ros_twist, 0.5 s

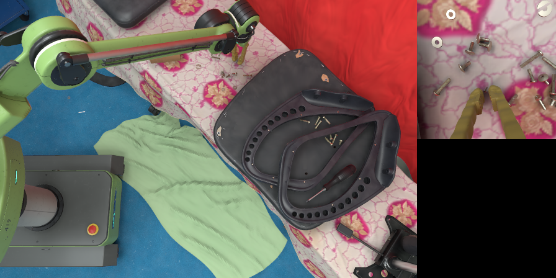R 852 536 25, 0 2 -100, -79 62 1, 8. Camera 769 -83 1103, -3 27 -96, 100 0 -3

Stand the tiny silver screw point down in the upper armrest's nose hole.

twist: {linear: {x: 0.001, y: -0.002, z: -0.002}, angular: {x: -0.01, y: -0.01, z: 1.81}}
gripper: {position: 0.009}
